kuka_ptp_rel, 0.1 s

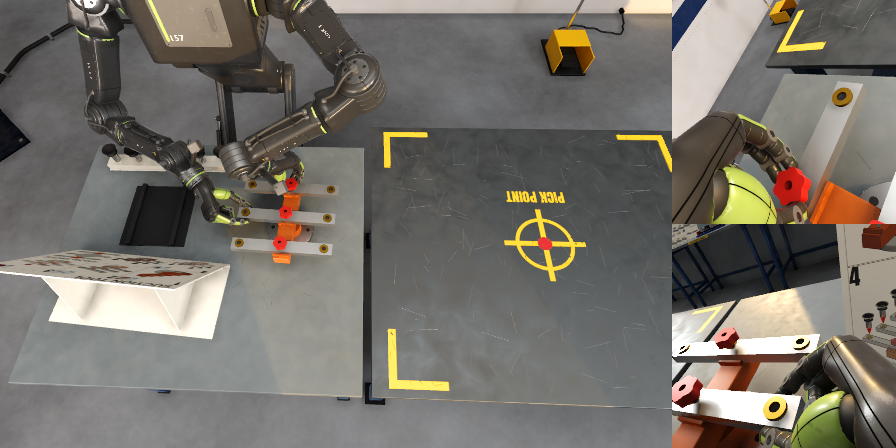R joints 22 20 -57 104 10 -37 90, 431 107 81, 2 84 -54, 100 -3 -1, 13, tips 16 26 124, 17 65 125, 6 45 63, -10 43 56, -22 42 51. L joints 88 36 -110 104 102 -101 -150, 348 217 106, 0 -1 -100, 79 -62 0, 25, tips 16 -27 124, 24 -68 125, 6 -65 125, -10 -42 56, -22 -42 51. Torso joints 416. Base. Camera 898 385 965, -45 -4 -89, -4 100 -3

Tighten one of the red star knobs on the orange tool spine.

R: GRIP(0.3)
L: PTP_REL {A1 0.04, A2 0.25, A3 0.06, A4 0.67, A5 -0.62, A6 0.06, A7 -0.76}
L: GRIP(9.7)
